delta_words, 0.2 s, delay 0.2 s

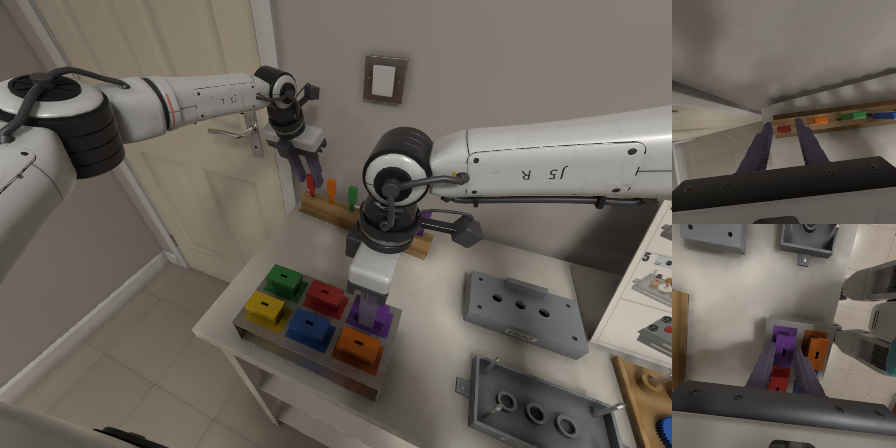R 56 400 227, -2 100 -1, -39 -2 -92, 31. L -65 400 594, 17 94 30, 87 0 -49, 41. Base. Camera 502, 0 69 73, 100 0 0

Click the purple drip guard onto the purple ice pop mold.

R right 2 down 18 away 1 tipright 1 close 9 L right 0 B500500500
